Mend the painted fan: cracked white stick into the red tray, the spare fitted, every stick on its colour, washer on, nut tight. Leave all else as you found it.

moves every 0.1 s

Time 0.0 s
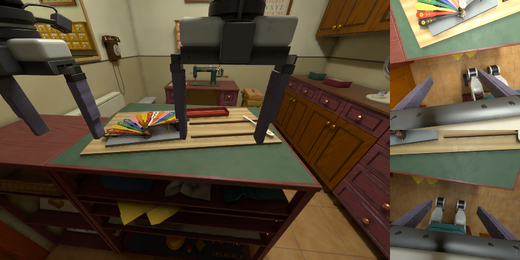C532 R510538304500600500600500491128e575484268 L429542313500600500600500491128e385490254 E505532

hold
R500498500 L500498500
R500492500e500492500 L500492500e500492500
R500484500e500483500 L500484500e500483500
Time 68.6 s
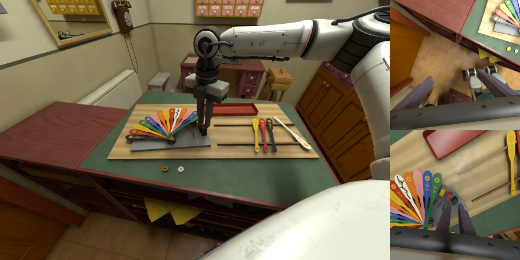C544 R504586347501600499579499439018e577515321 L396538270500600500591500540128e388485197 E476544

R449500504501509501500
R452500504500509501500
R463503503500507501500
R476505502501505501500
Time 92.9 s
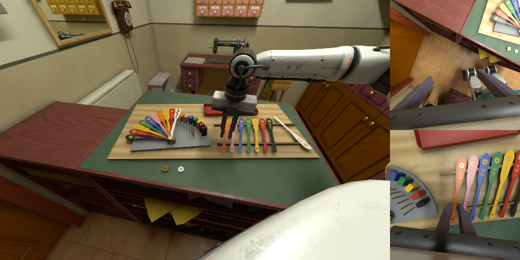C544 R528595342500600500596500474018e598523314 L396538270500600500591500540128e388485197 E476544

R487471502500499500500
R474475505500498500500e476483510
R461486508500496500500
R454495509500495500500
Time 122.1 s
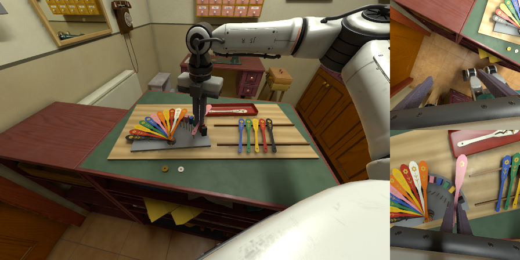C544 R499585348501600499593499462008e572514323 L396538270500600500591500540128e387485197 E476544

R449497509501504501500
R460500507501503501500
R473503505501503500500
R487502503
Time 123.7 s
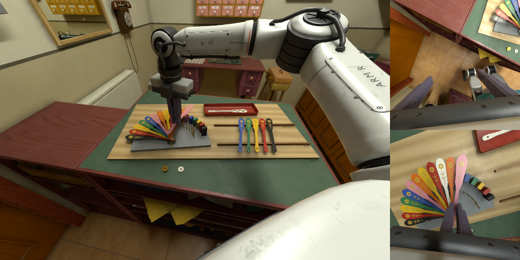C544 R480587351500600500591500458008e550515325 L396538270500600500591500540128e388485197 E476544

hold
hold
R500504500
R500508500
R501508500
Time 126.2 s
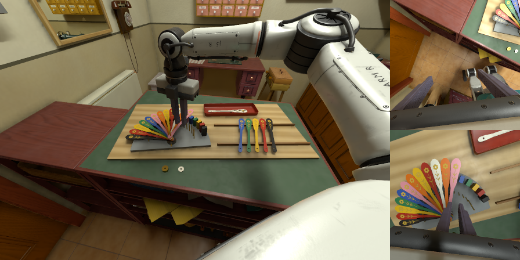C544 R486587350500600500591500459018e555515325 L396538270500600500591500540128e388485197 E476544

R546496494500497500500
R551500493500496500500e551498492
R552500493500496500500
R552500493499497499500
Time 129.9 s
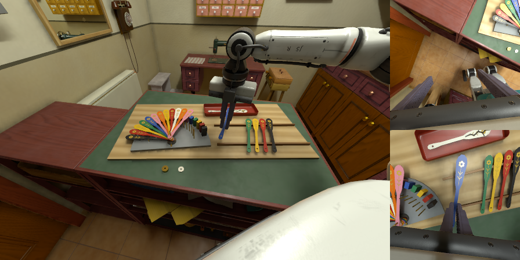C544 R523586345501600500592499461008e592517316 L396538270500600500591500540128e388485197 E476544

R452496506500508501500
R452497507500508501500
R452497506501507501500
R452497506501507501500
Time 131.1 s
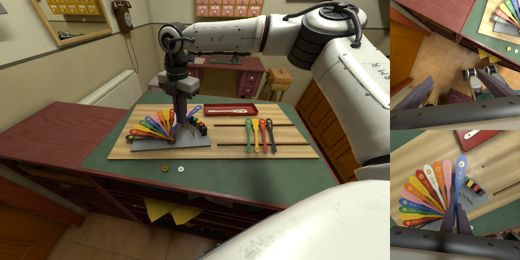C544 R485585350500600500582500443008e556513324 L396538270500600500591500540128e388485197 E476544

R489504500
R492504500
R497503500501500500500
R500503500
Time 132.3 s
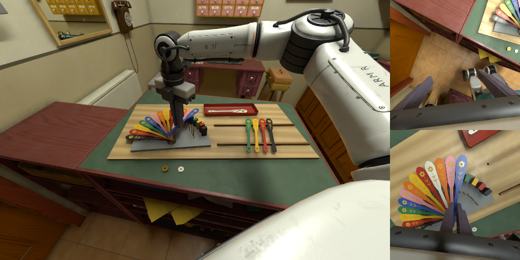C544 R482590350500600500582500443008e553515325 L396538270500600500591500540128e388485197 E476544

R500504500
R500502500
hold
hold
R500503500
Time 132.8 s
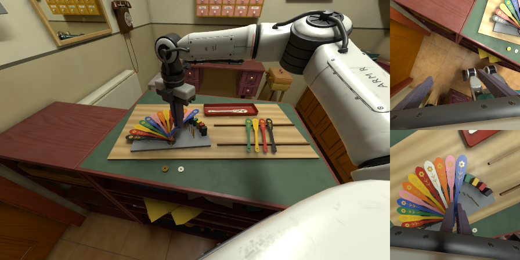C544 R482590350500600500582500443008e553516325 L396538270500600500591500540128e388485197 E476544

R500507500
R500507500
R500504500500500500510
hold
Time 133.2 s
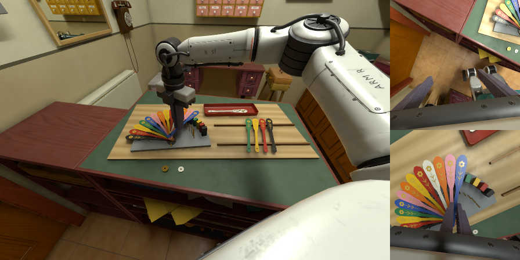C544 R482593350500600500582500443008e553517325 L396538270500600500591500540128e388485197 E476544

hold
hold
hold
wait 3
R500497500
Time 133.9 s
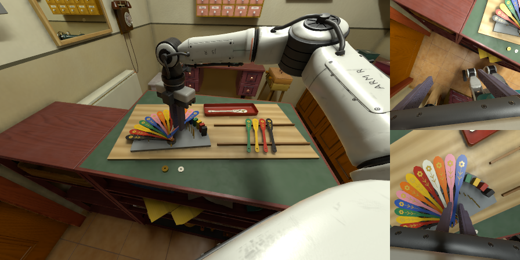C544 R482593350500600500582500443018e553517325 L396538270500600500591500540128e388485197 E476544

R501492500
R508486499500499500500
R517484498500497500500
R531489497500496500500
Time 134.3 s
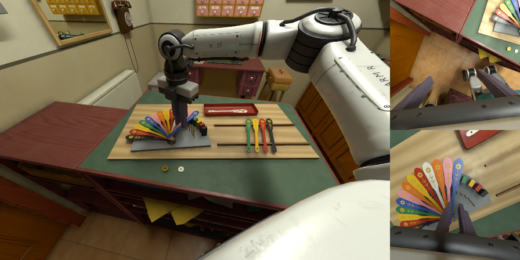C544 R486587350500600501583501444018e557515325 L396538270500600500591500540128e388485197 E476544

R543497495499494500500
R548500495499493500500e546500493
R548500495500493499500e544500490
R548500495500494499500e545503487
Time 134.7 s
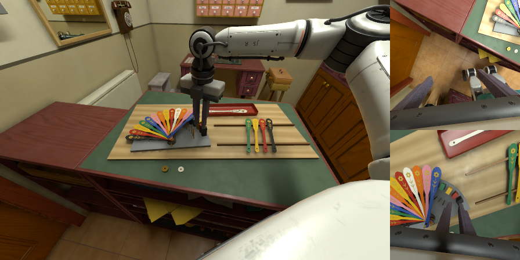C544 R506587347500600501588501453018e576515321 L396538270500600500591500540128e387485197 E476544

R548500495499494500500e543506485
R548501495499494499500
R548504494500493499500
R547509495500493499500
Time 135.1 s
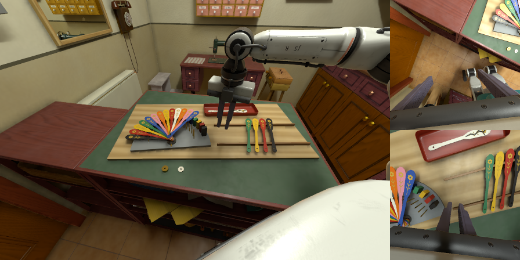C544 R527587345499600501592501462018e596518314 L396538270500600500591500540128e388485197 E476544

R546514495499494499500
R543518495499495499500
R540520496500495500500
R532516497500496500500
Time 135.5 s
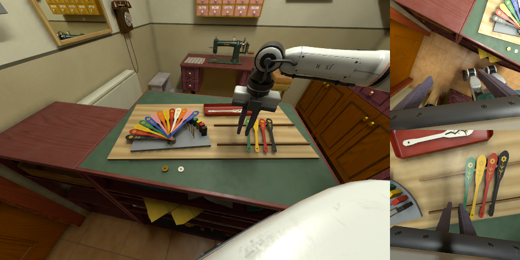C544 R546595343499600500595501470018e611527304 L396538270500600500591500540128e388485197 E476544

R522510497500497499500
R511505499
R503502500
hold
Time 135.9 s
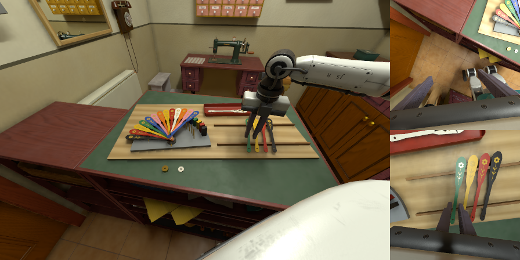C544 R552598342500600500596500473018e615530300 L396538270500600500591500540128e388485197 E476544

hold
R500505500
R500510500
R500510500
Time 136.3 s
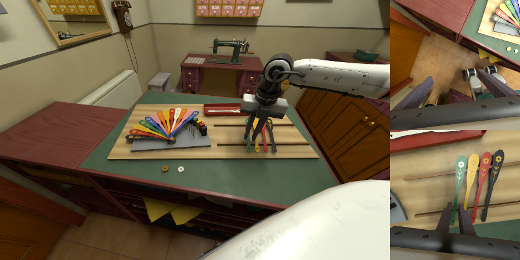C544 R552600342500600500596500473018e614530300 L396538270500600500591500540128e388485197 E476544

R500506500
R500503500
hold
hold
R500500500500500500482
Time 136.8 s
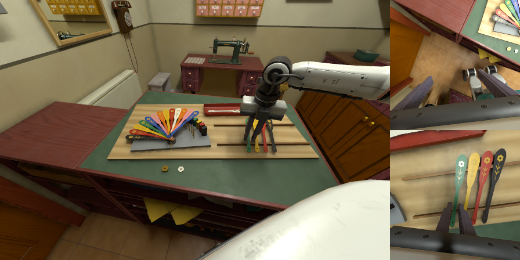C544 R552602342500600500596500473018e614530300 L396538270500600500591500540128e388485197 E476544

hold
hold
hold
hold
hold
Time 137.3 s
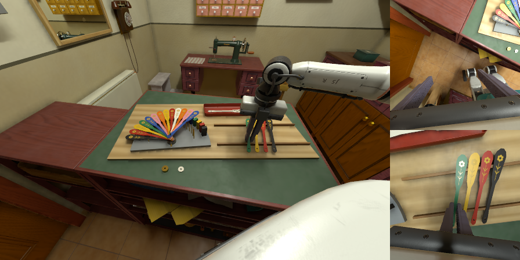C544 R552602342500600500596500473008e614530300 L396538270500600500591500540128e388485197 E476544

R500496500
R499491500
R493483501500501500500e495490504
R484476502500504500500
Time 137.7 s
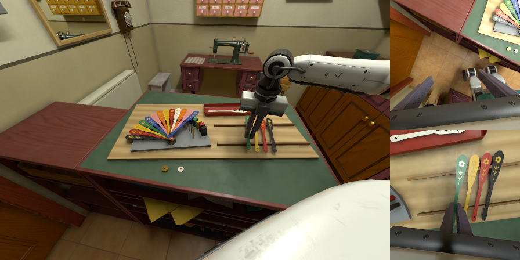C544 R550596343500600500596500471008e613529301 L396538270500600500591500540128e387485197 E476544

R469476503500507500500
R456481504500509500500
R450485504500511500500
R449487504500512501500
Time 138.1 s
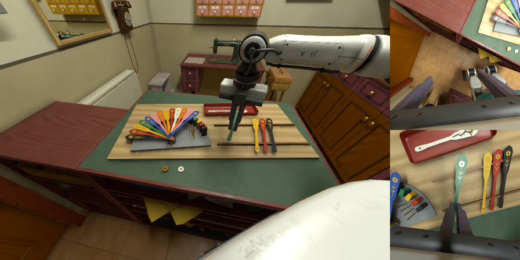C544 R531588344501600500590499457008e601520311 L396538270500600500591500540128e388485197 E476544

R449490505500511501500
R448494505500511501500e455485520
R448496505500511501500e455486516
R448496505501511501500
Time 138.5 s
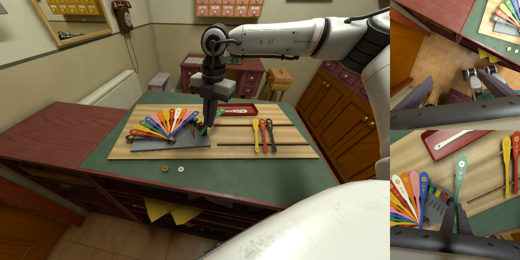C544 R508585347500600500582499442008e581514320 L396538270500600500591500540128e388485197 E476544

R448497505501512500500
R451497505500511500500
R461499504500508501500
R474502502501506501500
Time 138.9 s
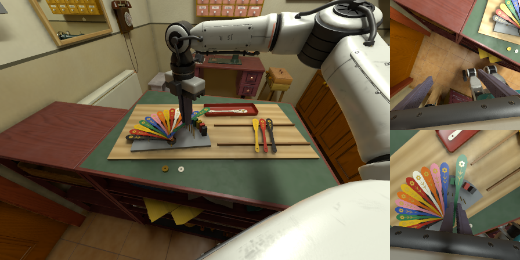C544 R489584348501600499572499431008e561513324 L396538270500600500591500540128e388485197 E476544

R488502502
R497501501
hold
hold
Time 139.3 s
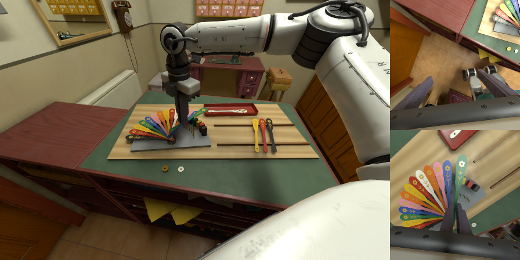C544 R487585348500600500571500429008e558513324 L396538270500600500591500540128e388485197 E476544

R500500500
R499500500
R494502500
R489504500
R491505500
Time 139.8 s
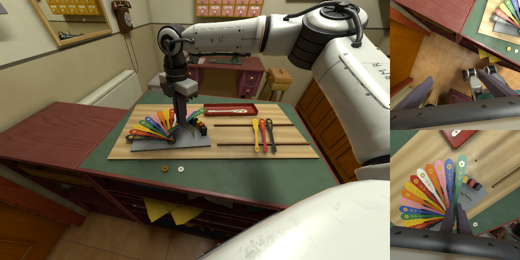C544 R484586348500600500571500430008e555513324 L396538270500600500591500540128e387485197 E476544

R497503500
R500503500
R501503500
hold
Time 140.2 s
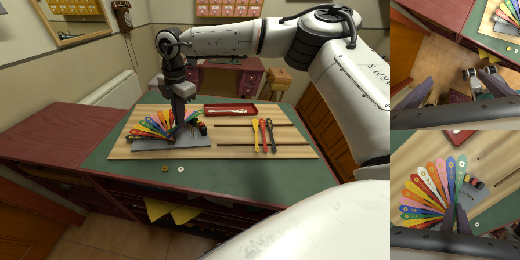C544 R484587348500600500571500430008e554514324 L396538270500600500591500540128e387485197 E476544

hold
R500500500
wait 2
R500504500
R500508500
R500507500
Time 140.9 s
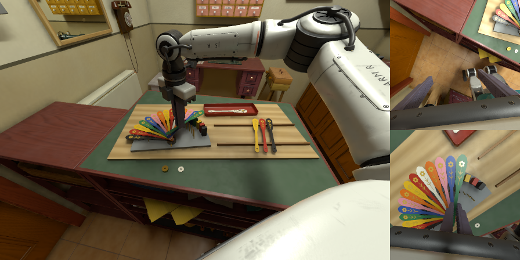C544 R484589348500600500571500430008e554515325 L396538270500600500591500540128e388485197 E476544

R500504500
R500502500
hold
hold
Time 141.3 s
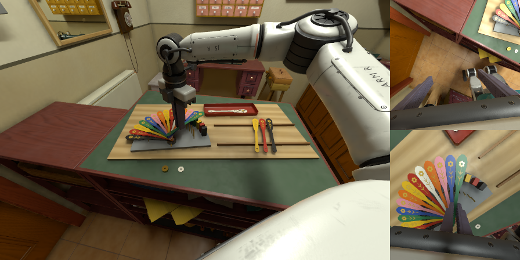C544 R484590348500600500571500430008e554515325 L396538270500600500591500540128e388485197 E476544

R500504500
R500507500500500500510
R500505500
hold
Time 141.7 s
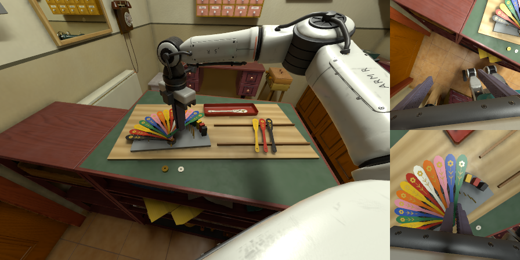C544 R484592349500600500571500430008e554516325 L396538270500600500591500540128e388485197 E476544

hold
hold
hold
R500496500
R502492500
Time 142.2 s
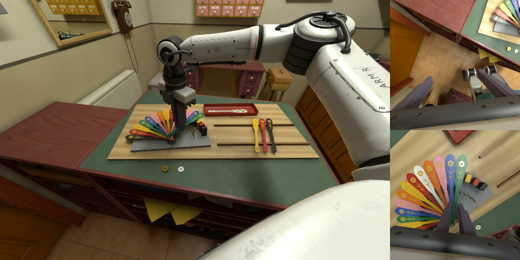C544 R484591348500600500571500430018e554516325 L396538270500600500591500540128e388485197 E476544

R510488499500498500500e511491497
R522487498500496500500
R536491498500493500500
R546497497500491500500
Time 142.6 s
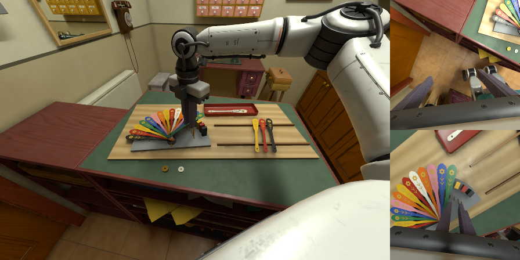C544 R496587348500600501576500436018e564513324 L396538270500600500591500540128e388485197 E476544

R551500496500491500500
R551500495499491500500
R551500496499490499500e545505485
R551500496500490499500e543506482
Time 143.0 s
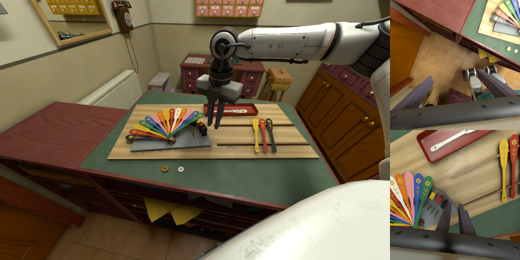C544 R518587346500600501585501448018e586516318 L396538270500600500591500540128e387485197 E476544

R551503496500491499500e542510480
R550507496499491499500
R549512496499491499500
R548515496500491500500
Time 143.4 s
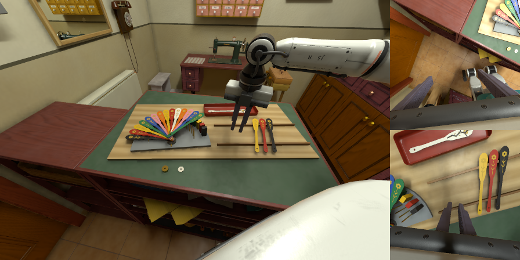C544 R540591344500600500592501460018e604522308 L396538270500600500591500540128e388485197 E476544

R548517496500491500500
R546516496500491499500
R536513497500493499500
R525509498499495499500
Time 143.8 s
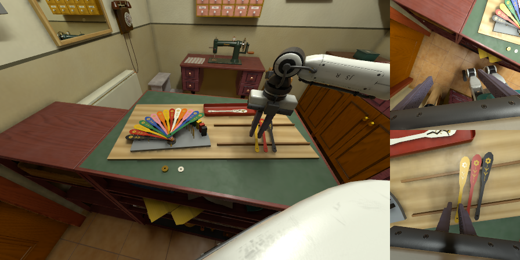C544 R558597342499600500596501471018e617531297 L396538270500600500591500540128e387485197 E476544

R513505499
hold
hold
hold
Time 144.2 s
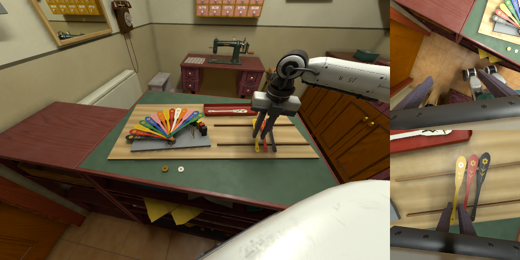C544 R560598342500600500596500473018e619532295 L396538270500600500591500540128e388485197 E476544

R500505500
R500510500
R500510500
R500506500
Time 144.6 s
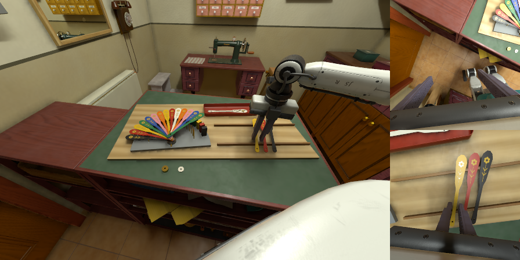C544 R560601342500600500596500473018e619533295 L396538270500600500591500540128e388485197 E476544

R500503500
hold
hold
R500500500501500500482
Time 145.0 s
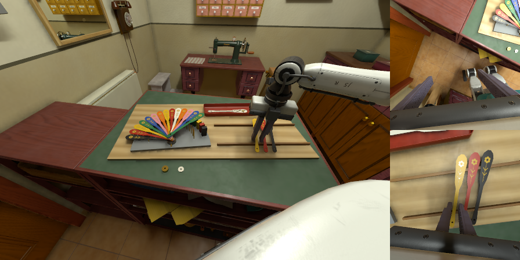C544 R560602342500600500596500473018e619533295 L396538270500600500591500540128e388485197 E476544

hold
hold
hold
hold
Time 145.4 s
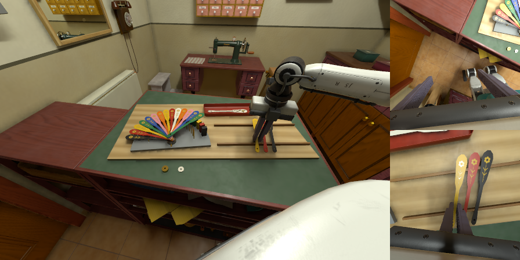C544 R560602342500600500596500473009e619533295 L396538270500600500591500540128e388485197 E476544

hold
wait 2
R500496500
R499491500
R493484500500502500500
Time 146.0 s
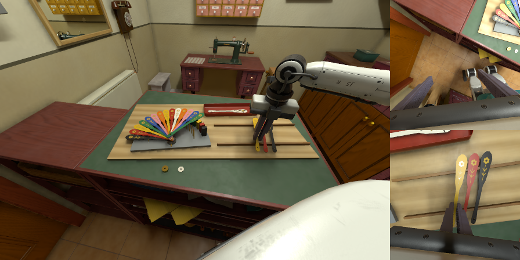C544 R560600342500600501596500473008e619533295 L396538270500600500591500540128e387485197 E476544

R485479501499504500500
R471480502499508500500e483482519
R458484503500511500500e474477526
R453486503500512500500e469478528
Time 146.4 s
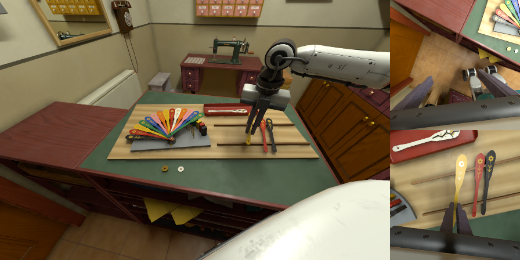C544 R548591343501600500592500462008e611526303 L396538270500600500591500540128e388485197 E476544

R452488502500513501500e467481526
R452490503500513501500e464482524
R452491504500513501500
R451493503501513501500
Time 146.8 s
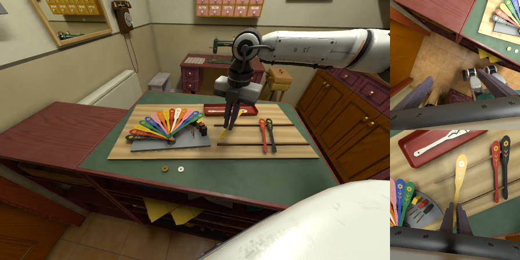C544 R527587344500600499583499444008e595517314 L396538270500600500591500540128e388485197 E476544

R451495503501513500500
R451496503500513500500
R451497503500513501500
R452497503501513501500e457491509
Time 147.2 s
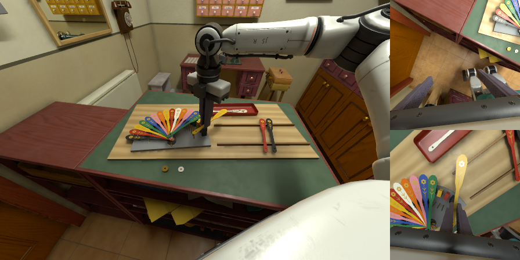C544 R505585346501600500570499428008e575513321 L396538270500600500591500540128e388485197 E476544

R454497503501513501500e457492506
R464500503501510501500e466496504
R476503502500506501500
R489502501500503501500
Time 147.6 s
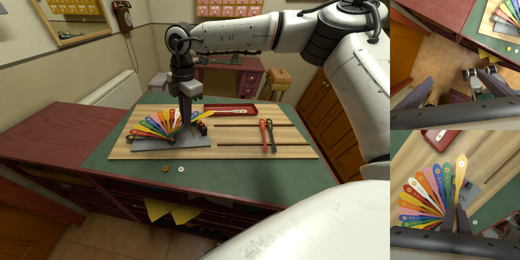C544 R489585347500600500558500419008e560512323 L396538270500600500591500540128e388485197 E476544

hold
hold
hold
R494502500
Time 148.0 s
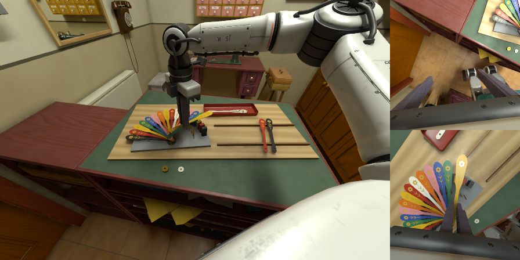C544 R488585347500600500557500418008e559512324 L396538270500600500591500540128e387485197 E476544

R489504500
R491505500
R497503501
R500503500
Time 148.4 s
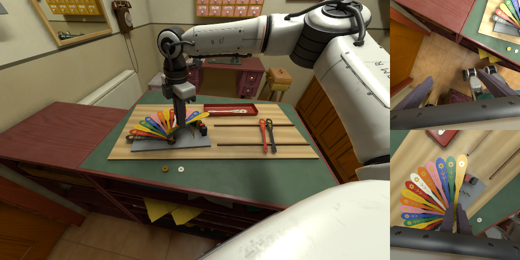C544 R485587347500600500558500418008e556513324 L396538270500600500591500540128e388485197 E476544

R501503500
hold
hold
hold
R500504500
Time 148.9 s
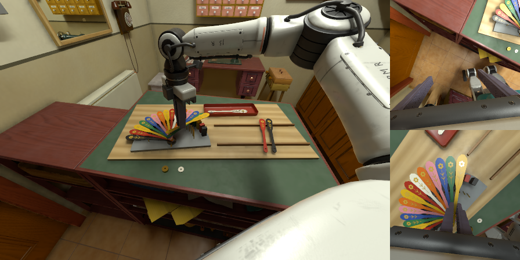C544 R485587347500600500558500418008e556513324 L396538270500600500591500540128e387485197 E476544

R500508500
R500508500
R500504500
R500502500
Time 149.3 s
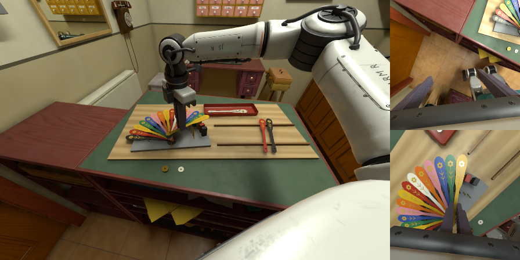C544 R485590347500600500558500418008e556514324 L396538270500600500591500540128e387485197 E476544

hold
hold
hold
R500502500
R500505500500500500510
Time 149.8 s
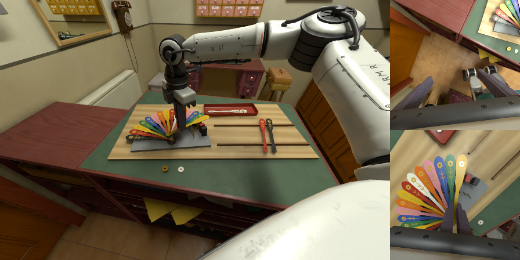C544 R485591347500600500558500418008e556514325 L396538270500600500591500540128e387485197 E476544

hold
hold
hold
hold
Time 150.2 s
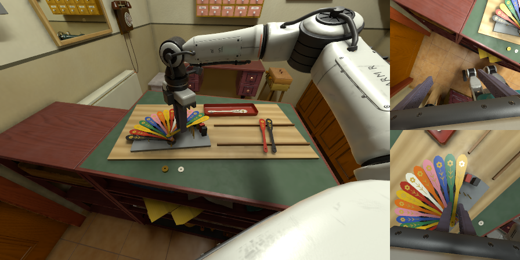C544 R485592347500600500558500418018e556515325 L396538270500600500591500540128e387485197 E476544

hold
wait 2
R500497500
R502492500
R512488499500497500500
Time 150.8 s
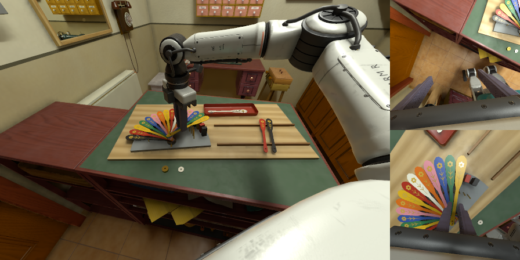C544 R486590347500600500558500419018e557514324 L396538270500600500591500540128e388485197 E476544

R526488498500494500500
R541492498500491500500
R550498498500488500500
R554500497500487499500e549503488
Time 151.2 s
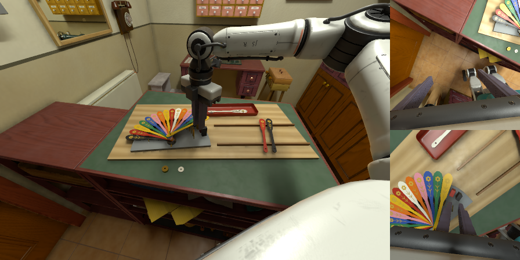C544 R505587346499600501570501429018e573514322 L396538270500600500591500540128e387485197 E476544

R555500497499487499500e547504485
R554500497499487499500
R554502497500487499500
R554506497500487499500
